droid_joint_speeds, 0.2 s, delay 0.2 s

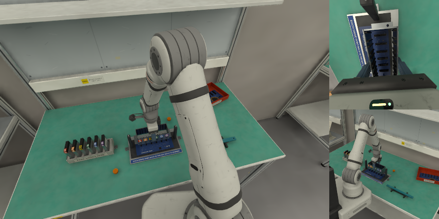R joints -24 35 119 0 27 -77, 478 188 85, 0 0 -100, 98 19 0, 67. Torso joints 564. Base. Camera 3 146 775, 68 -4 -73, -5 -100 0

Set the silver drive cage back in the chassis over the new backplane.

[0.00, 0.00, 0.01, 0.00, 0.00, 0.00, 0.48, 0.000, 0.000, 0.000, 0.00]
